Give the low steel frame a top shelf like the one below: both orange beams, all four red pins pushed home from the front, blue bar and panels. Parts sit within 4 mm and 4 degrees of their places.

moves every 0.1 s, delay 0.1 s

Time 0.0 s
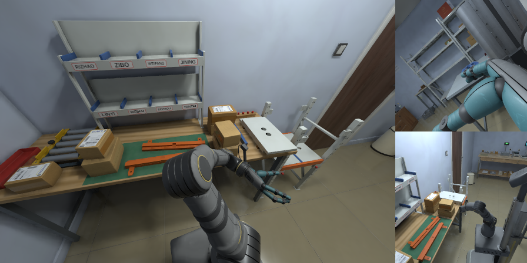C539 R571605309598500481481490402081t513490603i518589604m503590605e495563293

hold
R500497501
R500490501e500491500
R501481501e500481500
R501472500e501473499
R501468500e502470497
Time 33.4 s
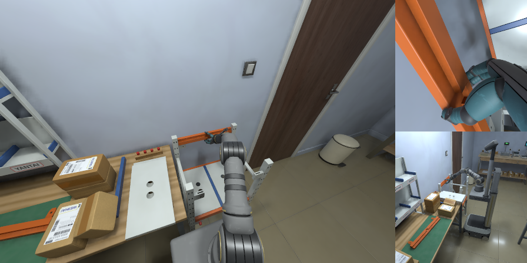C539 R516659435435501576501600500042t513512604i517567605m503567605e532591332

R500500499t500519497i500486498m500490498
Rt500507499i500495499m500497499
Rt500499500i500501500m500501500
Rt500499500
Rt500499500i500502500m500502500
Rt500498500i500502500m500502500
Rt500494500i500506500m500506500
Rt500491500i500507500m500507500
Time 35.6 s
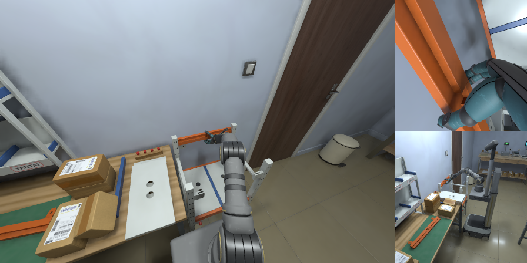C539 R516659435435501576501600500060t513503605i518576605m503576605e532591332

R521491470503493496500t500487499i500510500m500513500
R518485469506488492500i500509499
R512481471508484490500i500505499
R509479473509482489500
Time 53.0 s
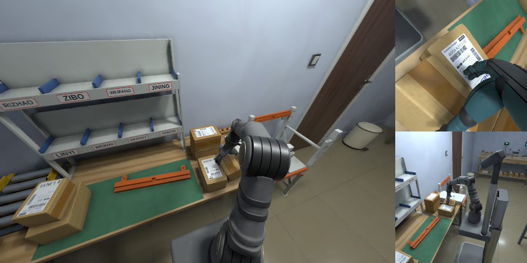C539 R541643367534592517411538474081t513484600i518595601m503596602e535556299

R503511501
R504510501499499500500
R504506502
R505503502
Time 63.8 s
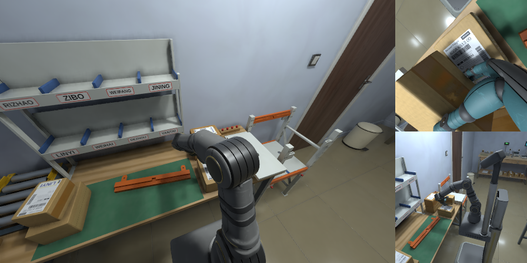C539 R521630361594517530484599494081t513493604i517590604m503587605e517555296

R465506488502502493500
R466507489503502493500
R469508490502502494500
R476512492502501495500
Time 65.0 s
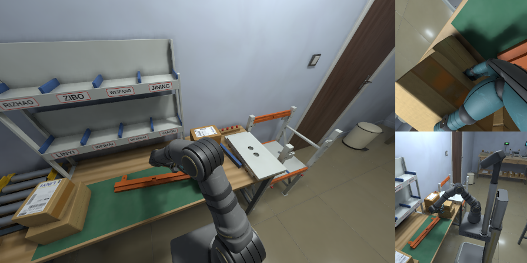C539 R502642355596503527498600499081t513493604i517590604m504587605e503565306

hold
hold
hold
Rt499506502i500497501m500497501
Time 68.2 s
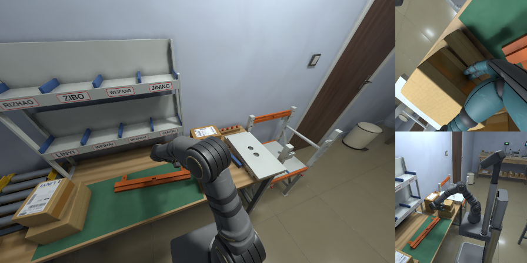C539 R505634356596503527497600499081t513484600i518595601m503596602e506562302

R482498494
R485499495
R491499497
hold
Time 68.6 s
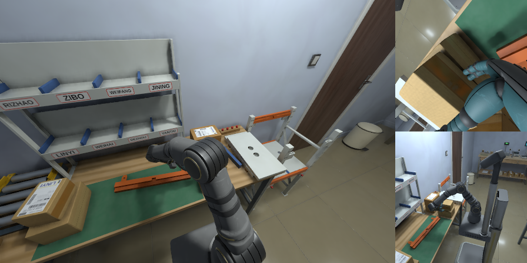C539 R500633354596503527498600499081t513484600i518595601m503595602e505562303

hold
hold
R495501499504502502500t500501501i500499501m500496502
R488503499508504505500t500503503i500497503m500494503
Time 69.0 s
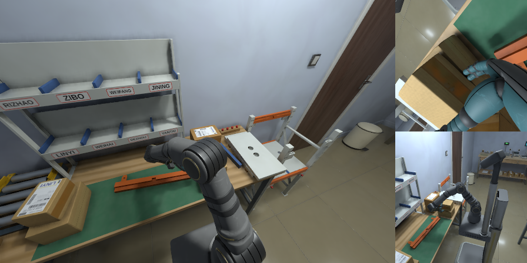C539 R499633354596503527498600499081t513484600i518595601m503595603e504563303

R482505498512507509500i500496503
R479506498514509512500t500504502i500495502
R479507497515510513500t500505502i500495502m500498501
R480507497515510514500t500503501i500498501m500499500
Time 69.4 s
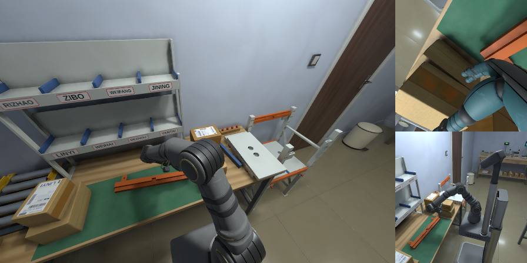C539 R493635353598509520488598513081t513487602i518590604m503590605e503563302

R481506498515510514500m500500499
R481505499515510515500m500501499
R481506499514511515500m500501500
R481506499514511515500
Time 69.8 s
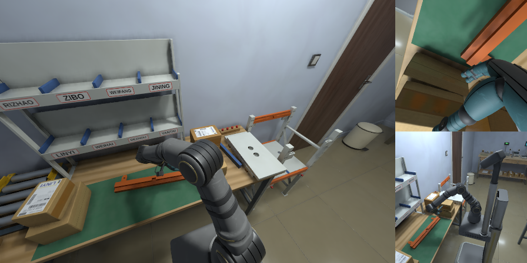C539 R486638352597522511475591533081t513490603i518589604m503589605e502563301

R481506499513511515500
R481505500513510516500
R480505500513511516500
R480505501513511516500
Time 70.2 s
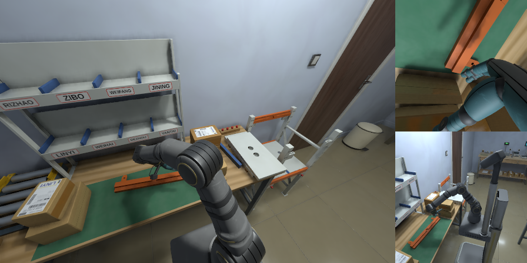C539 R479641351592538503465579550081t513490603i518589604m503590605e501562300

R479505501513511516500
R478505501512511516500
R477505501512511516500
R475505502512512516500
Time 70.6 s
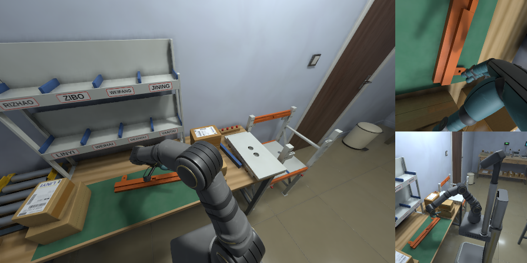C539 R471643352584555499460563567081t513490603i518589604m503590605e501562298

R474506502512512516500
R472507503513512516500
R471508502513511515500
R469510503513511515500
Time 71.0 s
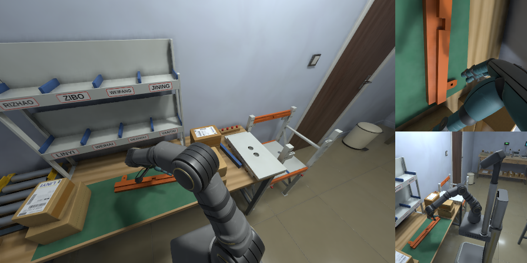C539 R462646352572569497461545580081t513490603i518589604m503590605e499562297

R468512502513511515500
R465514502514511515500
R465517501514511515500
R465519502514511515500
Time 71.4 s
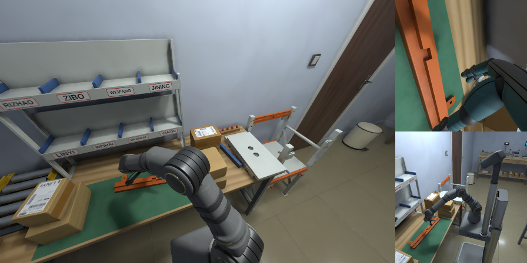C539 R450650353559581500466524591081t513490603i518589604m503590605e494565297

R469520501513510516500
R473519502511510516500
R481515501508509514500
R487511502505507511500
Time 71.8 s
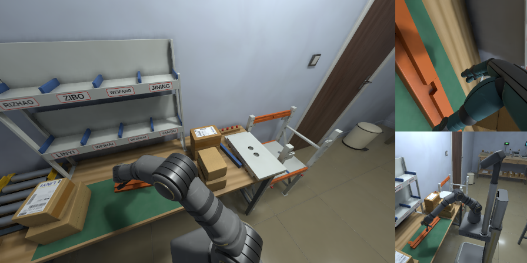C539 R439657354544590506475505597081t513490603i518589604m503590605e487570296

R493506501502504507500
R498502501501502504500
hold
R501499500
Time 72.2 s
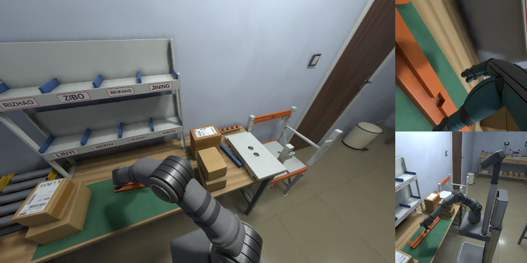C539 R436660354537593507480500598081t513490603i518589604m503590605e485572296

hold
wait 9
R502504501t500507501i500497501m500497500
R503509501t500510501i500492501m500491500
R504512502i500489501m500488500
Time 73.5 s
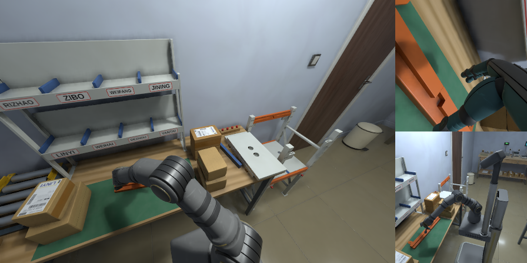C539 R436660354537593507480500598081t513493604i518588605m503588605e485572296

R504513502t499506500m500489500e498505505
R504513501t499505500i500496500m500495500
R504515501t500505500m500499500
R504516501t500512501i500494501m500497500
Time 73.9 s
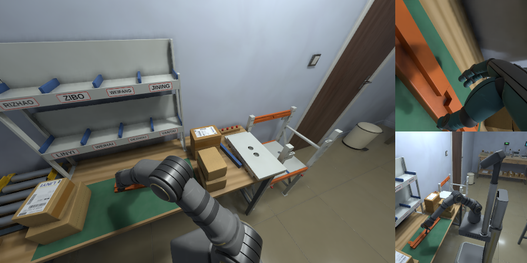C539 R437665354537593507480500598063t512502604i518578605m503577605e484573297

R504518502t500503500i500499500m500499500
R505520501t500498500i500499500
R505520501
R504514501
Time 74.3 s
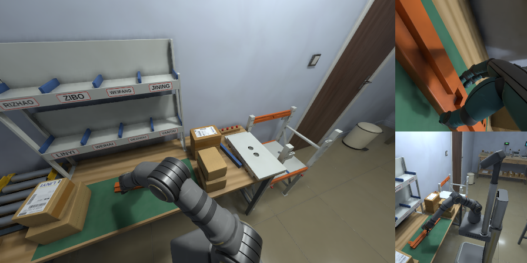C539 R438671354537593507480500598058t513505605i518575606m503576605e483576298

hold
hold
Rt500503500i500499500m500497500
Rt500505500i500497500m500495500
Rm500495500
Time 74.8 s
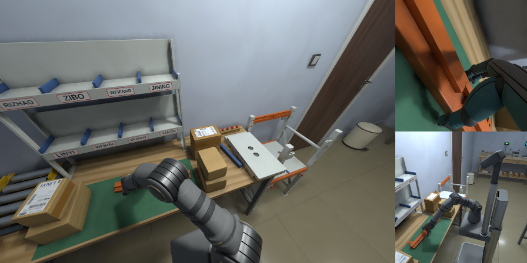C539 R439674355537593507480500598059t513504605i518575606m503575605e482577298

Rt500505500i500497500m500495500
Rt500504500i500497500m500495500
Rt500504500i500497500m500495500
Rt500504500i500496500m500499500
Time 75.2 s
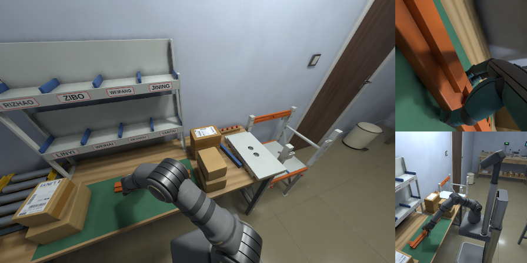C539 R439674355537593507480500598049t513509605i518572606m504569605e482577298

Rt500499500
Ri500496500m500501500
Rt500500499i500500499m500499500
Rt500509499i500495499m500496499
Rt501519498i500490499m500493499
R500498500t502524496i500485498m500492498
R500489500
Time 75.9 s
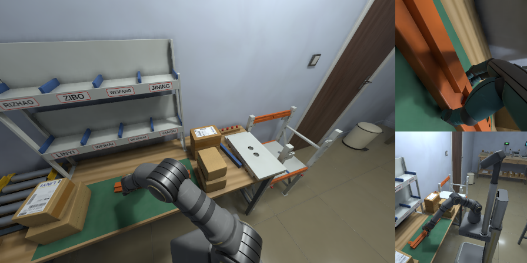C539 R439674355537593507480500598043t513511604i518567605m504568605e482577298

R500478501t502524495i499484497m500490498
R501466501t501524495
R501457500500500500500
R500448500
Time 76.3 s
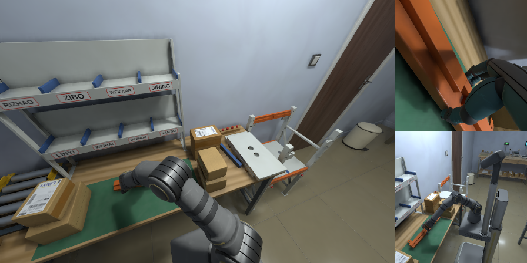C539 R439667354537593507480500598042t514512605i517567605m503567605e484575297

R500441500
R501435499
R502433496
R504433491
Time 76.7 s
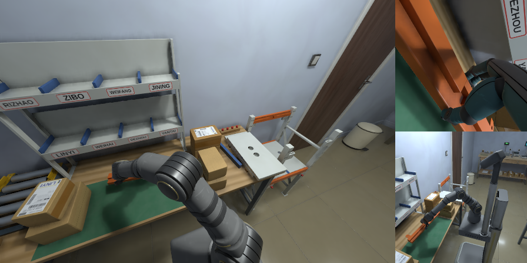C539 R439648354537593507480500598042t514512605i517567605m503567605e490567294

R506434487
R507437483
R508441481
R507450483
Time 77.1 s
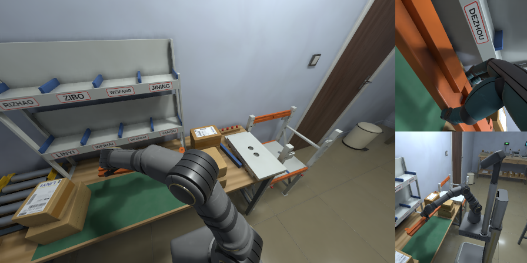C539 R440626350537593507480500598042t514512605i517567605m503567605e498560289

R506461486t499524494i500484497
R504476492
hold
hold
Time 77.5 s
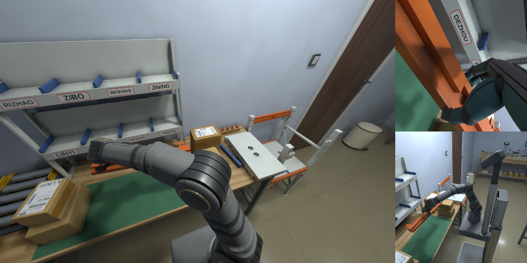C539 R442614345537593507480500598042t513512604i518566605m503567605e503556285

hold
hold
hold
hold
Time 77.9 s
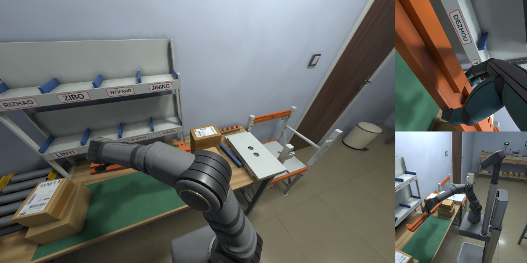C539 R442614345537593507480500598042t512512604i518566605m503567605e503556285

R501499501
hold
hold
hold
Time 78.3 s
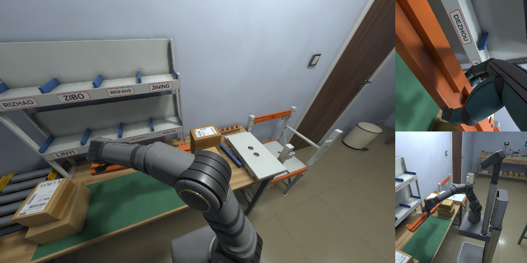C539 R442615345537593507480500598042t512512604i518566605m503567605e503556285

hold
B500495500
B501488500
B502478500
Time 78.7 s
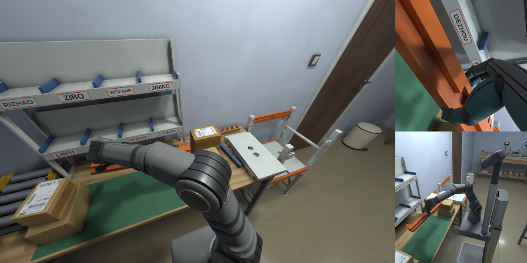C539 R442615345537593507480500598042t512512604i518566605m503567605e504556285

B504469500
B505459501
B505452501
B505445501
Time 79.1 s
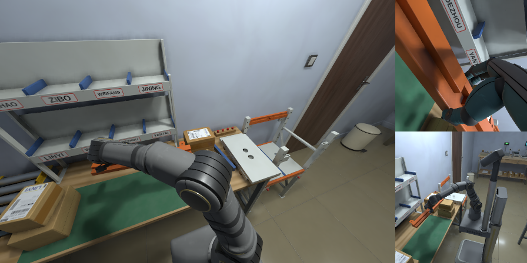C539 R442615345537593507480500598042t512512604i518566605m503567605e502556284

B506439501
B507433501
B508429501
B508427501
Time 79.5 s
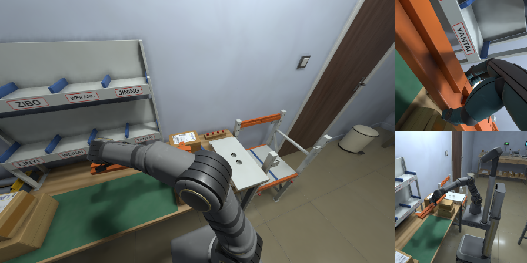C539 R442615345537593507480500598042t512512604i518566605m503567605e500556284

B508426501
B507425501
B507426501
B507428501
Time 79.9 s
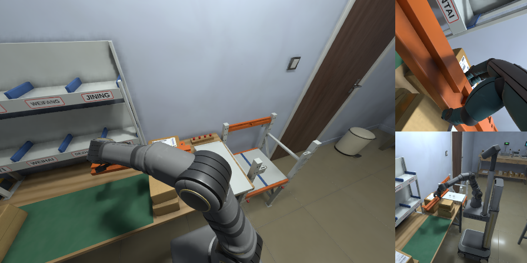C539 R442615345537593507480500598042t512512604i518566605m503567605e500556284

B508432500
B507436500
B506442501
B505448501
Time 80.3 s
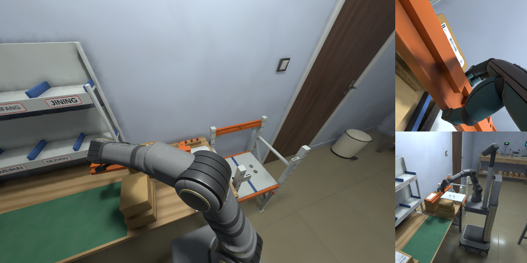C539 R442615345537593507480500598042t512512604i518566605m503567605e500556284

B505456501
B504464500
Rt502524495 B503474500
B501483500
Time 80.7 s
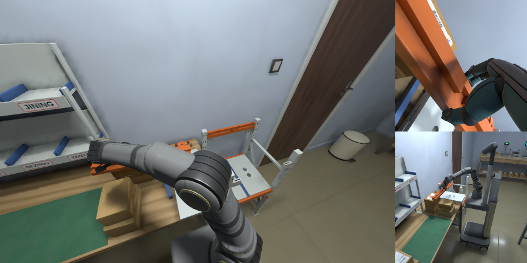C539 R442615345537593507480500598042t512512604i518566605m503567605e502556284

B501492500
hold
hold
hold
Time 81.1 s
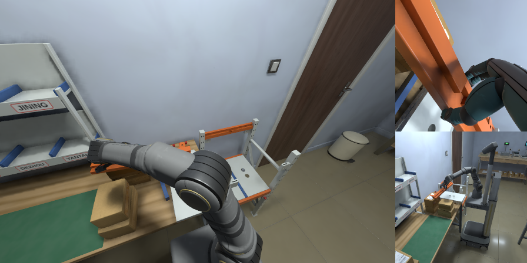C539 R442615345537593507480500598042t513512604i518566605m503567605e503556285

hold
hold
R504496502499500500500t500526494
R508495503498499500500t500527494i499483497
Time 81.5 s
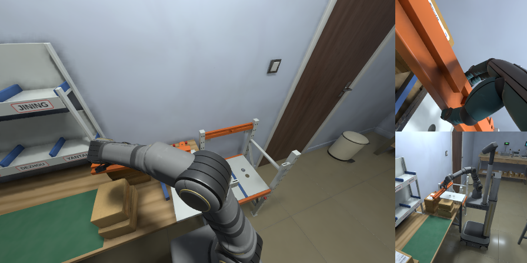C539 R442615345537593507480500598042t513512604i518566605m503567605e503556285

R515494505496499500500
R521493507494498500500m501490498
R529492510491498501500
R537491513488497501500
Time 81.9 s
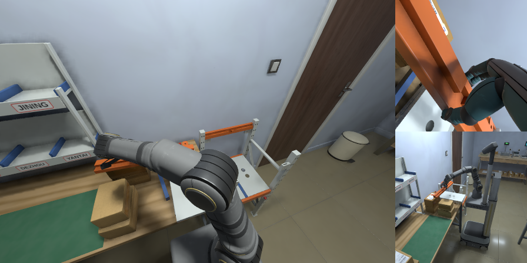C539 R447613347537593503479505598042t513512604i517567605m504567605e506555285

R546491516486497500500
R553492518484496500500
R559493519482495500500
R563494519481495500500
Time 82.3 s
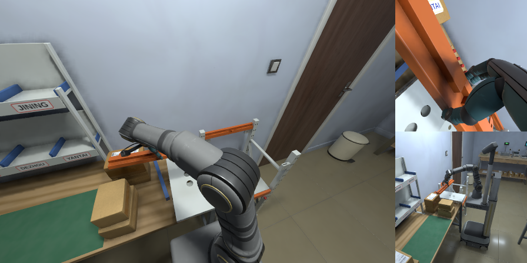C539 R462611351537592489475522594042t513512604i517567605m504567606e514552283

R565494520481495499500
R566495519481495498500
R567495518482495498500
R568495517482495498500
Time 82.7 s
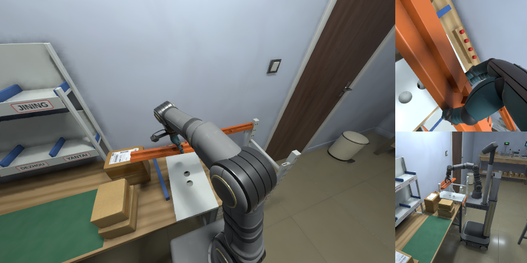C539 R484610357539587470470542585042t512512604i517567605m504567606e519551283

R569495516483495498500
R569495515484495497500
R569494514484495496500
R568493512485496496500
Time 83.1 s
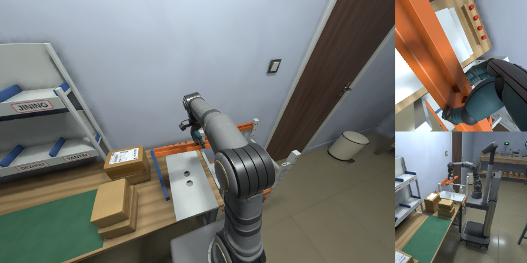C539 R508609361542579456466559573042t512513604i517567606m504568606e521552288

R568493511485496496500
R568493510485496496500
R569493509485496495500
R569493508485497494500
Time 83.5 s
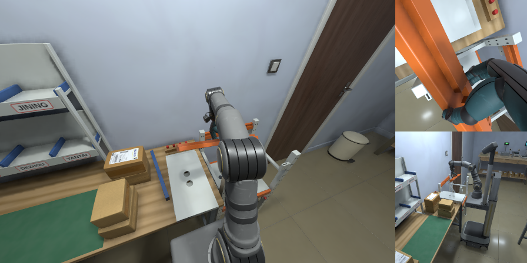C539 R531606364548568445466573560042t512513604i517567606m504568606e523555297

R569494506485497493500t503525494i500481496m499488497
R568497504485497492500
R567501502484497491500
R565506500484498491500
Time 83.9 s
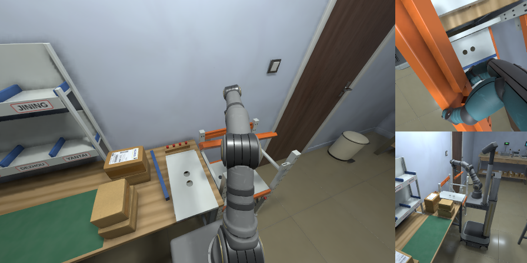C539 R555605366555554436470584545042t513513604i518567606m503568606e526561308

R562512499483499490500
R559520498483499489500
R552529497483500489500
R546536497484500489500
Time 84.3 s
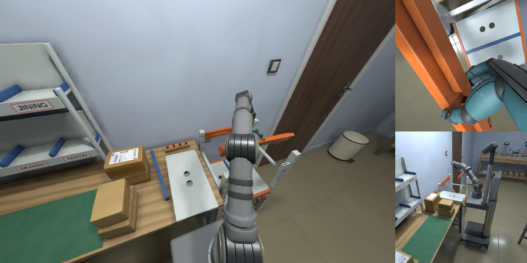C539 R576609365560533427480594526042t513513604i518567606m503568606e532570318

R537541497486500489500
R529543497487500490500
R521542497489500491500
R514539497491501493500
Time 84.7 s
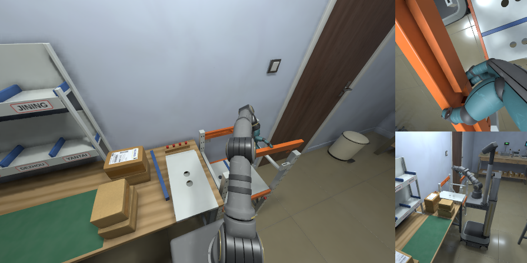C539 R589622364563512423492599509042t513513604i518567606m503568606e536580326

R509531498494501495500
R505523499496500497500
R503515499498500498500
R501510499
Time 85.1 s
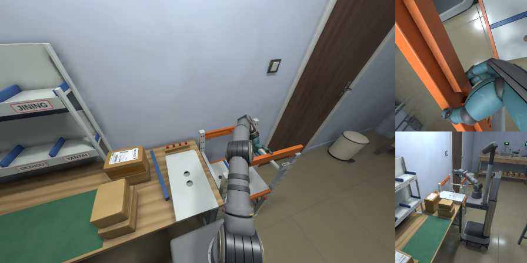C539 R592633363563503422497600501042t513513604i518567606m503568606e537588330

R500504500499500499500
R500501500
hold
hold
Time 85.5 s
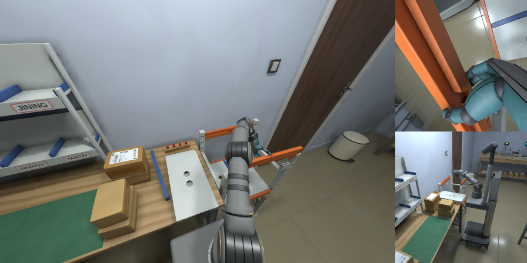C539 R593635363563501422498600500042t513513604i518567606m503568606e537590331

hold
hold
R499498499
R498498499t501525494m501488497
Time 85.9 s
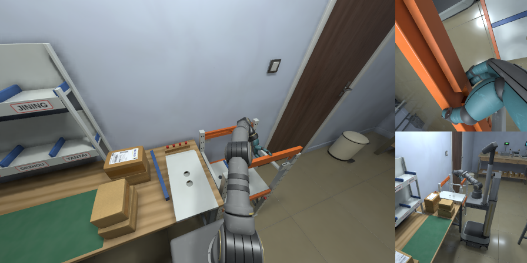C539 R593635363563501422498600500042t513513604i518567606m503568606e537590331

hold
R499498499
hold
hold
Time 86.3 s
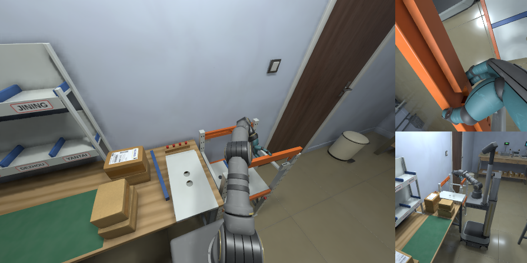C539 R592635363563501422498600500042t512513604i518567606m504568606e537590331

hold
R499502500
R499505499501499499500
R499510499
R499513499
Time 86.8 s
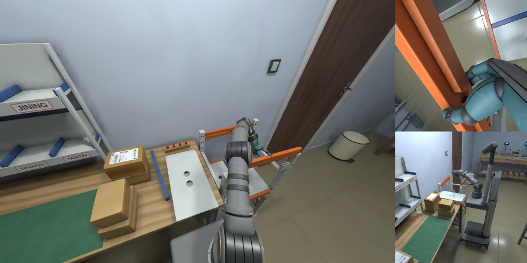C539 R592636363563501422499600500042t512513604i518567606m504568606e537590331

R499514499501499500500
R499514500
R499511500
R499509500
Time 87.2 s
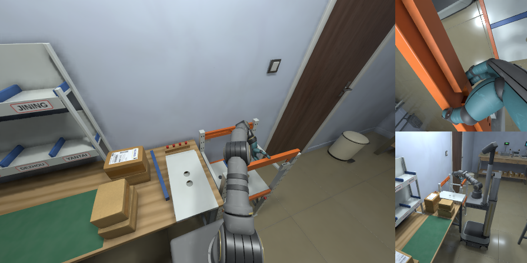C539 R592641362564502423499600501042t512513604i518567606m504568606e536590331

hold
R500501499
hold
hold
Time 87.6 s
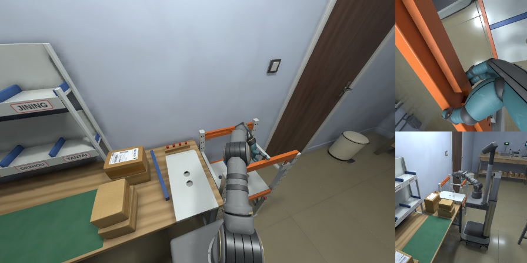C539 R592643362564502423499600502042t512513604i518567606m504568606e536591331

hold
R500500500500499499500
R500501500
hold
